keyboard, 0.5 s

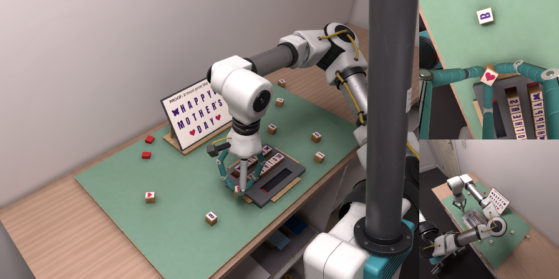R 73 698 600, -1 100 0, 2 0 100, 20, tips 0 -14 198, 16 7 199, -16 7 199. Base. Camera 780, 0 66 75, 100 0 0

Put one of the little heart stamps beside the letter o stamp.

> d101 f9 w80 e32 x15
